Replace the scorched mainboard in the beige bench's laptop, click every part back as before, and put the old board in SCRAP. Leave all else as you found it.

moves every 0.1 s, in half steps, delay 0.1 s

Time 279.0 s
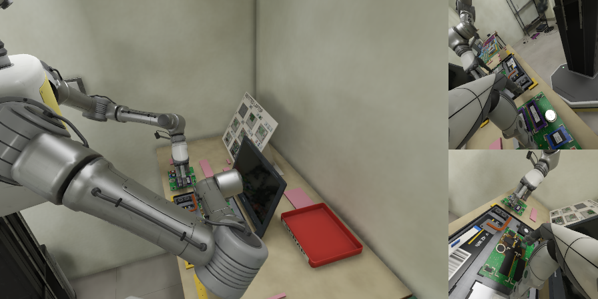C532 R486678434500600502477498597104t509490633i526611635m507612635r489543571e498605325 L442678489500600503475497597104t509510633i525390636m507387636r490457571e355608523

R476498491 L474500490 B512497500
R477498492 L477500492 B511497500
R480500491 L482498492 B509498500
R483498494 L485496493 B507499500
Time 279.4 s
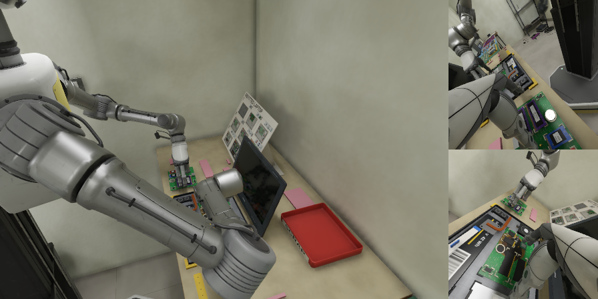C532 R486678434500600502477498597104t509490633i526611635m507612635r489543571e500606324 L442679489500600503475497597104t509510633i525390636m507387636r490457571e355608524

R488498497 L489498495 B505499500
R493498497
hold
hold
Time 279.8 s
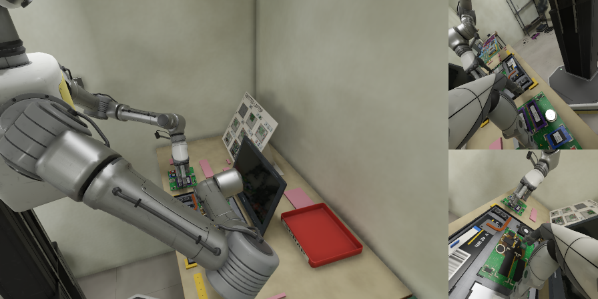C532 R486678434500600502477498597104t509490633i526611635m507612635r489543571e501608324 L442679489500600503475497597104t509510633i525390636m507387636r490457571e356607525

hold
L498498499
hold
hold
R498498499
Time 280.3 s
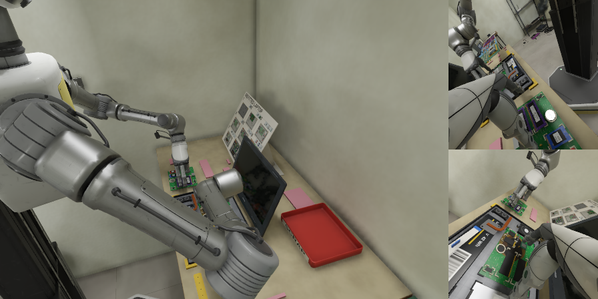C532 R486678434500600502477498597104t509490633i526611635m507612635r489543571e501607324 L442678490500600503475497597104t509510633i525390636m507387636r490457571e356607525

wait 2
Rt501504501i500501500m500499500 Lt500497501i500499500m500501500
Rt501507501i500497500m500495500 Lt501493501i500502500m500505500
Rt502510501i500494500m500492500 Lt501491501i500506500m500508500
Rt502510500i500491500m500490500 Lt502490500i500509500m500510500
Rt502510500i500491500m500490500 Lt502491500i500510500m500510500
